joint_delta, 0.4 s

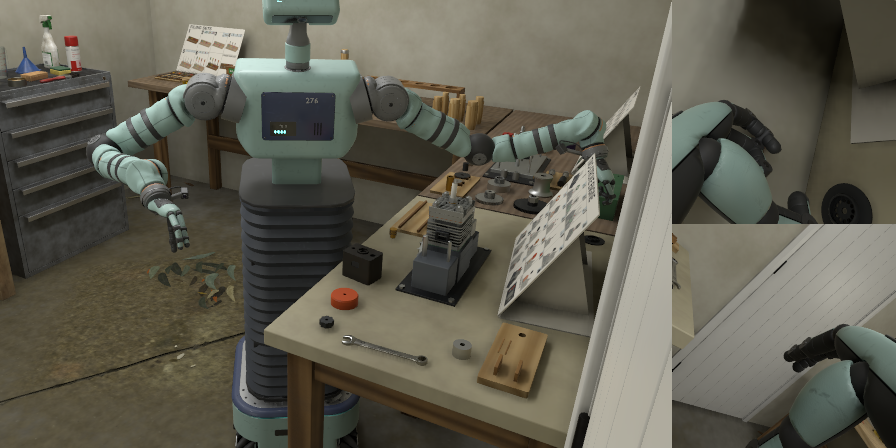R joints 2 62 -7 128 47 -37 33, 461 -266 115, 45 21 -87, 79 36 50, 81, tips 13 -10 103, 18 89 104, 3 89 105. L joints 3 57 71 60 86 -108 -13, 237 783 115, 0 0 -100, -96 -27 0, 24, tips 13 -14 90, 13 -65 91, 5 -36 62. Torso joints 232. Base. Camera 1646 -62 694, -91 10 -41, 10 99 3

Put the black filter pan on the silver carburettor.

R500498498497499502498500t500500500i500500500m500500500 L532481492355410649326499t500500500i500500500m500500500 T501 B500500500
